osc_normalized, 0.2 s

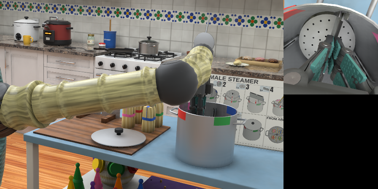R 731 -495 156, 0 0 -100, 97 23 0, 2. Camera -543 -1225 566, 77 60 -23, 63 -78 5

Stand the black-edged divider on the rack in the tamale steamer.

[0.001, 0.001, -0.020, 0.000, 0.000, 0.000, 1.00]
